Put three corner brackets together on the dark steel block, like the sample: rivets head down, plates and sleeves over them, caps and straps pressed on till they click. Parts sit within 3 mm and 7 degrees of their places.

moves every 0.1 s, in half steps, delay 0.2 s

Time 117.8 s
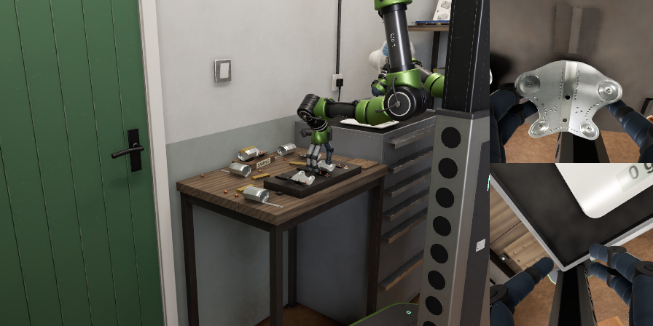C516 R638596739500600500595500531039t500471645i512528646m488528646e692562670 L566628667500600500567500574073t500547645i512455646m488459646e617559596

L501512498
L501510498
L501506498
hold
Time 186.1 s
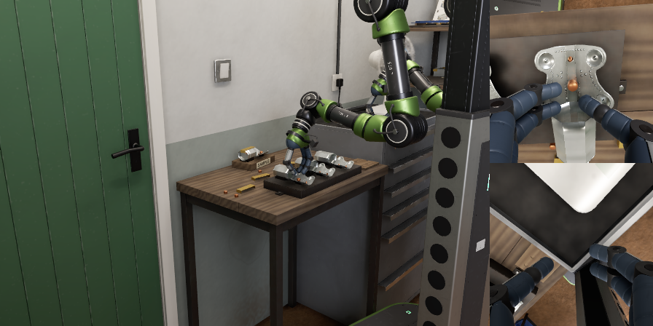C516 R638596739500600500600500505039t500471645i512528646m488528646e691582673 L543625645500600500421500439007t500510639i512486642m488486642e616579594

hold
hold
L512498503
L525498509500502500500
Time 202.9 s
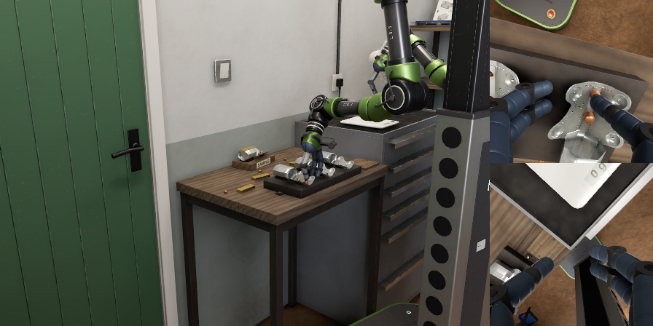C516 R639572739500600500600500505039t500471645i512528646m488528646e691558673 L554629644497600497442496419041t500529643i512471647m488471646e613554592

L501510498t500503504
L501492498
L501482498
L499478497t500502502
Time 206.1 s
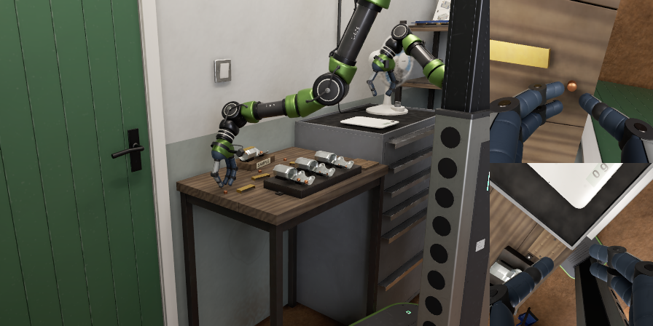C516 R638571739500600500600500505039t500471645i512528646m488528646e691558673 L479633639501600500438500422016t500517645i512484647m488484646e567551624

hold
L501510498
L500520500502502501500
L500524500
L500522500
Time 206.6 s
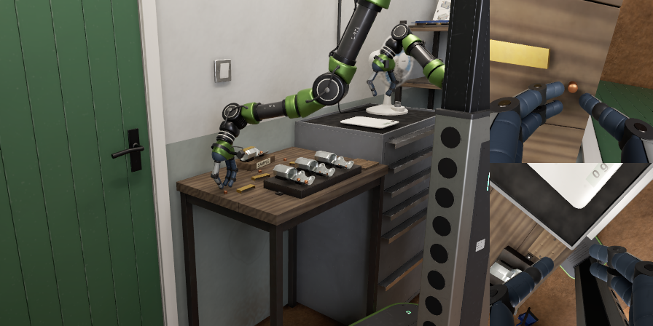C516 R638572739500600500600500505039t500471645i512528646m488528646e691558673 L479635640501600500437500422016t500517645i512484647m488484646e566551625

L503518499
L503512499
L503506499
hold
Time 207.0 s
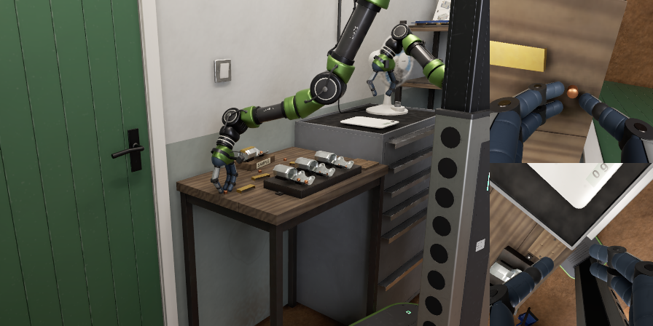C516 R638572739500600500600500505039t500471645i512528646m488528646e691558673 L479639640500600500437500422016t500517645i512484647m488484646e565550625

hold
Lt500501501
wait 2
Lt500496500i500505500m500504500
Lt500495500
Li500505500m500505500
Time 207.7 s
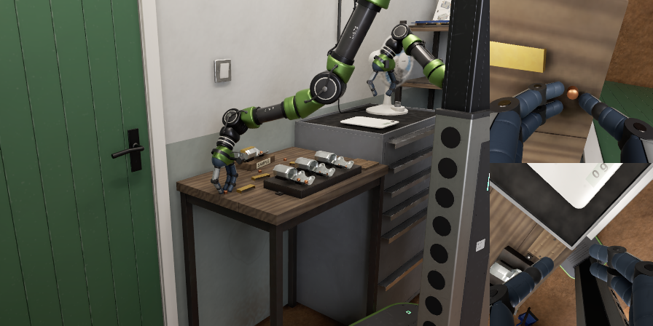C516 R638572739500600500600500505039t500471645i512528646m488528646e691558673 L478639640500600500437500422016t500517645i512484647m488484646e565550625

Lt500498500i500501500m500501500
Lt500497499i500503499m500502499
Lt500497499m500502499
hold
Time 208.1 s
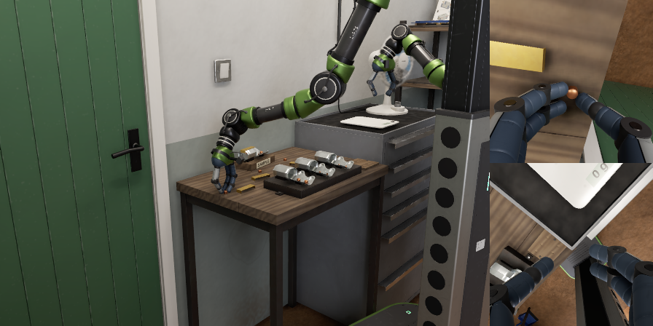C516 R638572739500600500600500505039t500471645i512528646m488528646e691558673 L478639640500600500437500422008t500513645i512488647m488488646e565550625

hold
hold
hold
L503498499
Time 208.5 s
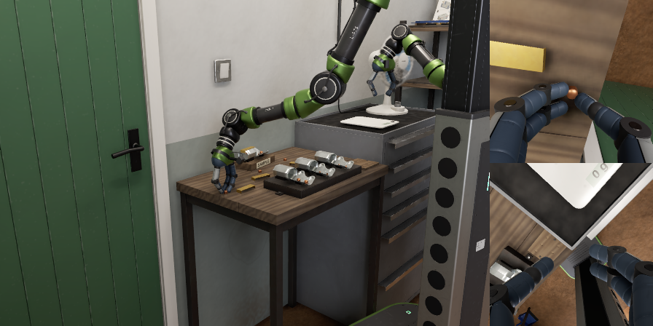C516 R638572739500600500600500505039t500471645i512528646m488528646e691558673 L478639640500600500437500422006t500512645i512488646m488489646e565550625

L503494499
L503488499
L503478499
L504460498
L506442499
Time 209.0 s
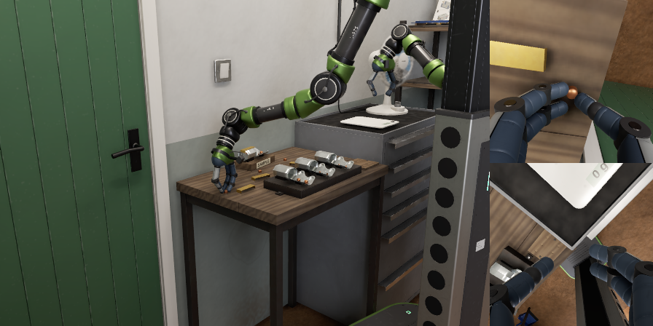C516 R638572739500600500600500505039t500471645i512528646m488528646e691558673 L478637640500600500437500422006t500512645i512488646m488489646e565551625

L513418501499504502500
L528404508499506502500
L568416519500508500500
L605436532500510500500
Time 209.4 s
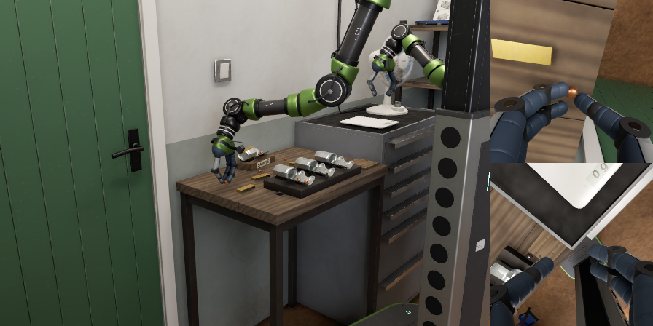C516 R638572739500600500600500505039t500471645i512528646m488528646e691558673 L480625640499600500436500423006t500512645i512488646m488489646e571553623

L636460539501510498500
L647476544500510500500
L651488544501510498500
L651496544501512498500
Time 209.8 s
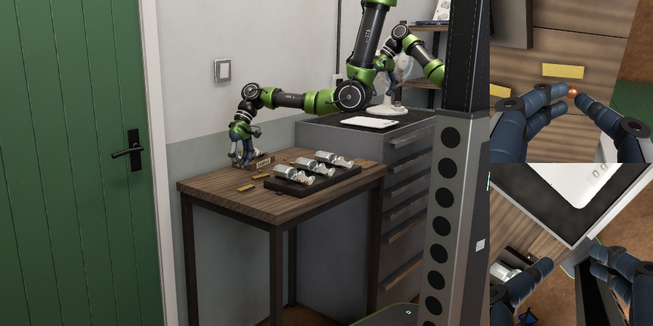C516 R638572739500600500600500505039t500471645i512528646m488528646e691558673 L500616647499600500432500427006t500512645i512488646m488489646e588557618

L649500545501512498500
L649502545501510498500
L649502545501510498500
L650502543501510498500
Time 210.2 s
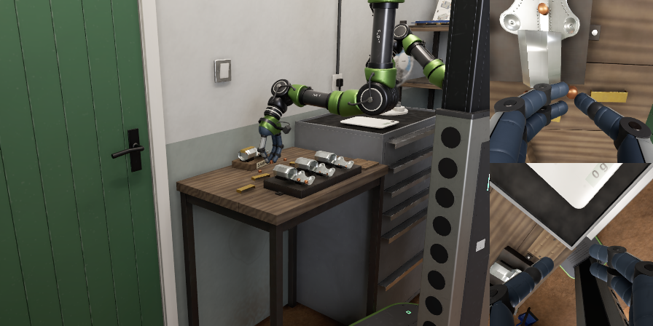C516 R638572739500600500600500505039t500471645i512528646m488528646e691558673 L525616655499600500427499432006t500512645i512488646m488489646e603557609

L647504544501510498500
L640506540501510498500
L626512536501510498500
L608518531501508498500
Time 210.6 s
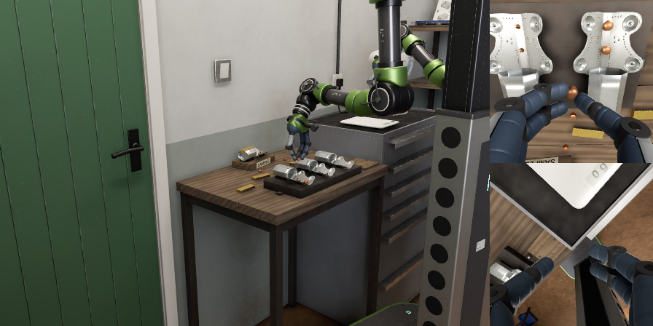C516 R638572739500600500600500505039t500471645i512528646m488528646e691558673 L550616663499600500423499436006t500512645i512488646m488489646e606556599

L572534521
L540544511499504497500
L517536503
L504520500
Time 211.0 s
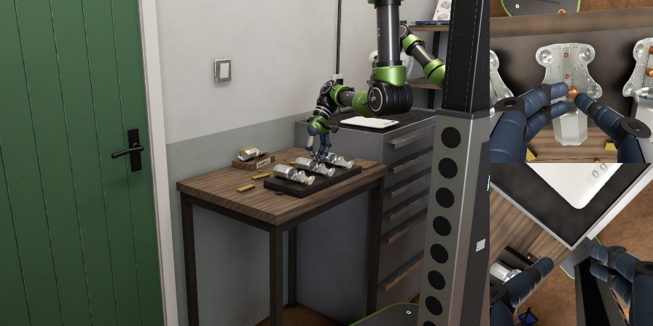C516 R638572739500600500600500505039t500471645i512528646m488528646e691558673 L564621667499600500421500439006t500512645i512488646m488489646e604556596

hold
hold
hold
L501506498
